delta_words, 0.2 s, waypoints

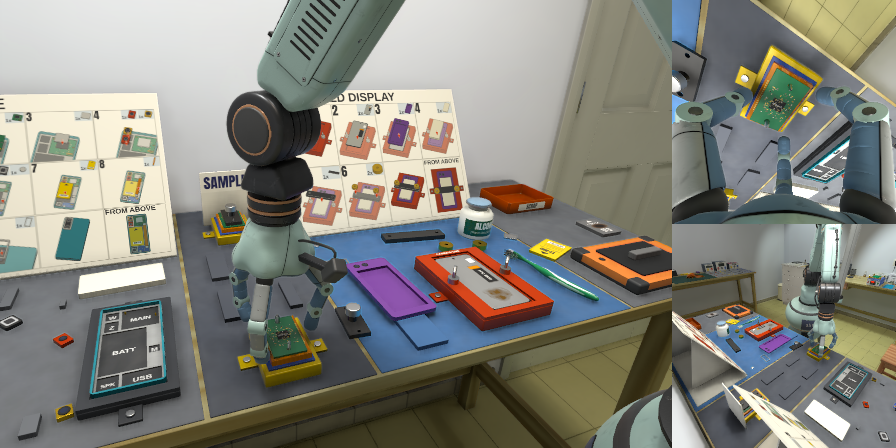R -64 349 459, -2 100 -2, -93 -3 -37, 80, tips 0 -48 147, 42 24 147, -42 24 147. Camera 393, 2 41 91, 100 -4 0

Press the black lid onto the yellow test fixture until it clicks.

R right 2 up 18 away 1 tipaway 0 close 21t500512500i490494500m510494500
